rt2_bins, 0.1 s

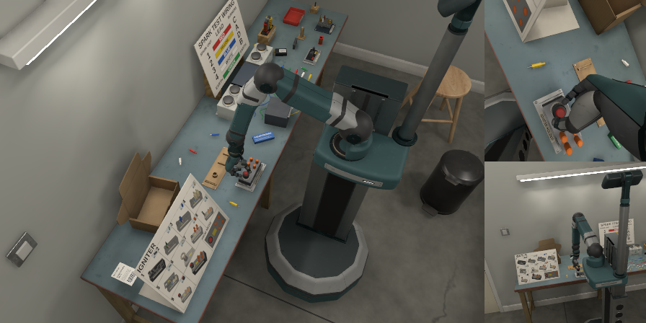R 133 -378 77, -25 55 -80, 33 -73 -60, 20, tips 15 22 124, 15 71 125, 6 43 74. Base. Camera 1058 29 1614, -52 -24 -82, -41 91 0

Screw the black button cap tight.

0 129 128 128 128 128 171 202 128 128 128 128 128 128 128 128 128 128 128 128
